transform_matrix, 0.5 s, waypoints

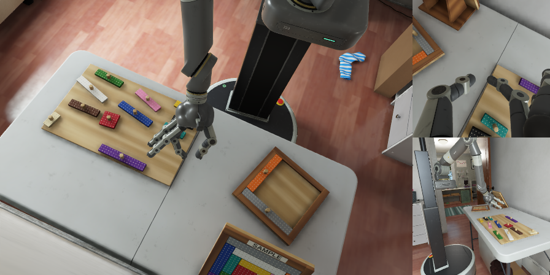R 508 -198 110, 57 14 -81, 31 -95 5, 25, tips 0 -25 176, 30 124 157, 0 23 178, -30 124 157. Camera 880 -147 1015, -43 -2 -90, -26 96 10
matrix: 0.760 0.307 0.572 0.508 0.277 -0.950 0.143 -0.198 0.588 0.050 -0.808 0.110; gripper: 0.025; thumb: 0.000 -0.025 0.176; index: 0.030 0.124 0.157; middle: 0.000 0.023 0.178; ring: -0.030 0.124 0.157

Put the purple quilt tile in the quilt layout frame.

matrix: 0.808 -0.098 0.581 0.544 -0.046 -0.994 -0.104 -0.387 0.588 0.057 -0.807 0.102; gripper: 0.024; ring: -0.030 0.124 0.158
